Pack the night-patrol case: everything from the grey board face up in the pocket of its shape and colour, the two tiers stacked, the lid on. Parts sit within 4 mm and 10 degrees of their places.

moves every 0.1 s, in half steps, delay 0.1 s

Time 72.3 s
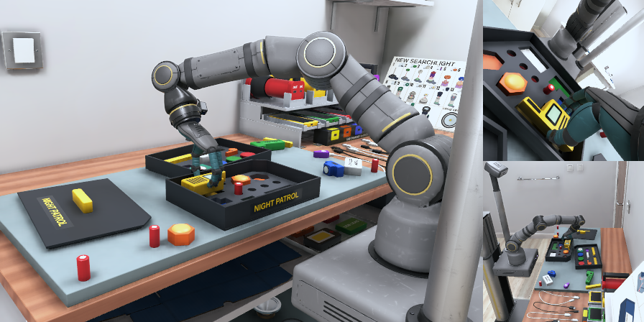C517 R485574461498600500569501427040t513513605i518565605m503566605e539514456

R502510500504500504500
R504512498507500505500
R506512497511500509500
R506510497509500509500
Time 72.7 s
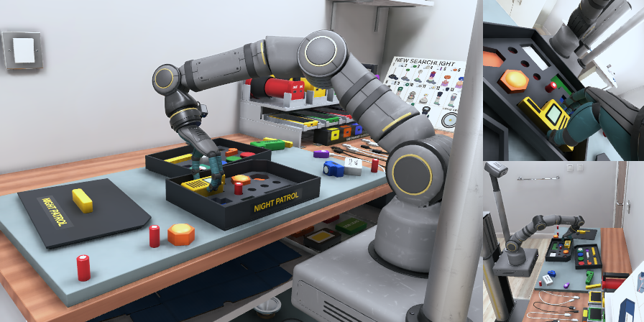C517 R485577461497600502569504427040t513513605i518565605m503566605e540513456

R504506500507500507500
R502502500t501522495m500493498
hold
hold
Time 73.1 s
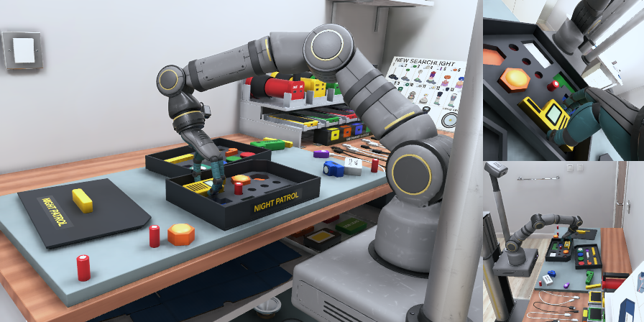C517 R486578461493600506568509428040t513513605i518565605m503566605e542510455

Rt500516497i500490499m500495499
Rt500506500i500497500m500498500
Rt500499500i500501500m500501500
Rt500499500i500501500m500501500
Rt500499500i500502500m500502500
R500496500t500498500i500502500m500503500
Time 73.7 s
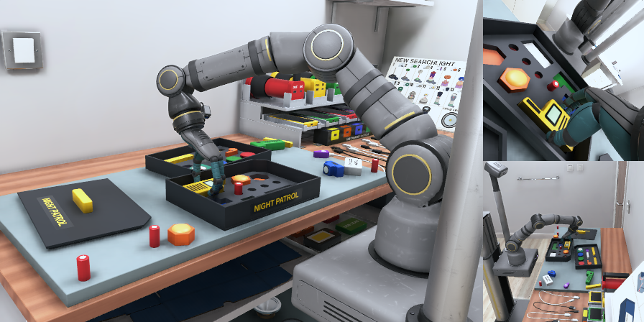C517 R485578461493600506568509428043t513511605i518567606m503567605e542510455

R500482496t500497500i500503500m500503500
R499466488500502500500
R497452462500512498500m500501500
R492448432498524496500
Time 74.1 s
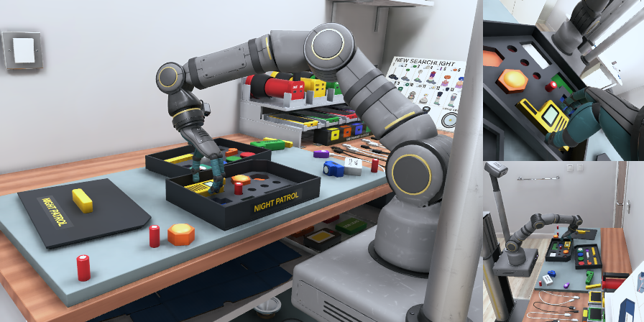C517 R485576460493600506568509427048t513509605i518569606m503570605e542510454

R486462391495538494500
R482480363493548495500t500501500
R480494345491554495500
R480498343492554497500
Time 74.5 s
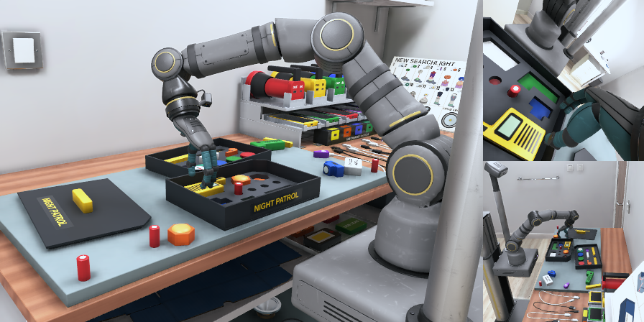C517 R483569444496600505553507416049t513508605i518570606m503570605e544505449

R484498363492548497500
R486500389492538499500
R492506428494526499500
R497514462496514500500
